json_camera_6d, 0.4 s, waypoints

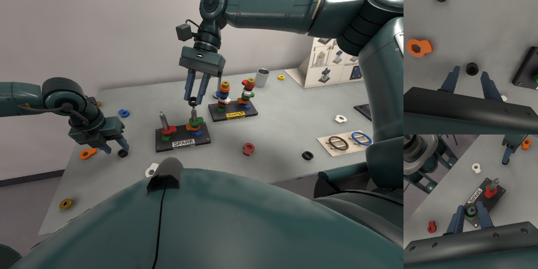R -25 -106 393, -27 89 36, -88 -38 28, 28. L -281 45 445, 0 59 81, 98 -16 12, 46. Base. Head -11 53. Camera 425, 0 -60 -80
{"right": {"position": [-0.025, -0.106, 0.393], "rotation": [-0.387, 0.238, -0.891, -0.880, -0.383, 0.280], "gripper": 0.028}, "left": {"position": [-0.281, 0.045, 0.445], "rotation": [-0.196, -0.792, 0.578, 0.981, -0.158, 0.115], "gripper": 0.046}, "base": [0.000, 0.000, 0.000], "head": [-0.199, 0.932]}

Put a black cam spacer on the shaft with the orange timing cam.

{"right": {"position": [-0.025, -0.092, 0.409], "rotation": [-0.387, 0.238, -0.891, -0.881, -0.382, 0.280], "gripper": 0.000}, "left": {"position": [-0.281, 0.045, 0.446], "rotation": [-0.196, -0.793, 0.577, 0.981, -0.159, 0.116], "gripper": 0.046}, "base": [0.000, 0.000, 0.000], "head": [-0.201, 0.929]}
